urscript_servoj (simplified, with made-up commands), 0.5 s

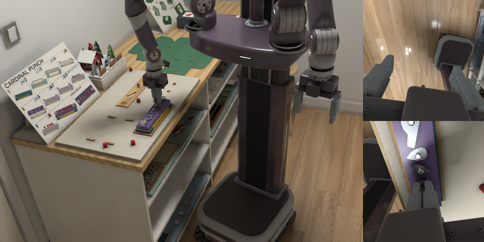R joints 34 33 57 104 0 -15 -49, 238 -308 89, 0 0 -100, 26 -97 0, 6. L joints 38 21 16 102 0 42 -38, 364 425 340, 0 0 -100, 0 -100 0, 94. Torso joints 862. Base. Camera 1393 782 1048, -63 -53 -56, -60 80 -7
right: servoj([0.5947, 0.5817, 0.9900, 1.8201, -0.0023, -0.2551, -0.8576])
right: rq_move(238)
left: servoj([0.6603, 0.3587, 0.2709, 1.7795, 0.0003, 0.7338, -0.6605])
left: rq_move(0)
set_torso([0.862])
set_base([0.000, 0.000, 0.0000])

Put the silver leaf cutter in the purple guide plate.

right: servoj([0.5970, 0.6526, 1.0045, 1.7571, -0.0021, -0.2779, -0.8601])
right: rq_move(254)
left: servoj([0.6607, 0.3576, 0.2711, 1.7808, 0.0004, 0.7332, -0.6610])
set_base([0.000, 0.000, 0.0001])
